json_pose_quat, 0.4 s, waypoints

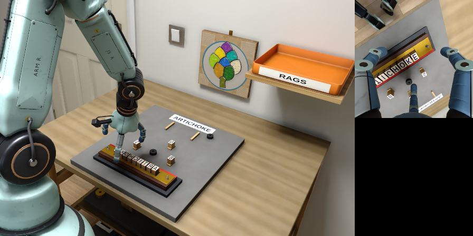R 300 -97 105, 15 23 -96, 97 16 19, 124, tips 0 -70 147, 60 35 147, -61 35 147. Base. Camera -491 -450 739, 83 18 -53, 23 -97 4
{"arm": {"position": [0.300, -0.097, 0.105], "rotation": [0.015, -0.634, -0.760, -0.138], "gripper": 0.124, "thumb": [0.000, -0.070, 0.147], "index": [0.060, 0.035, 0.147], "middle": [-0.061, 0.035, 0.147]}, "base": [0.000, 0.000, 0.000]}

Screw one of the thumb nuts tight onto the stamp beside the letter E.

{"arm": {"position": [0.309, -0.105, 0.119], "rotation": [-0.055, -0.541, -0.835, -0.085], "gripper": 0.096, "thumb": [0.000, -0.060, 0.147], "index": [0.043, 0.025, 0.146], "middle": [-0.045, 0.026, 0.147]}}
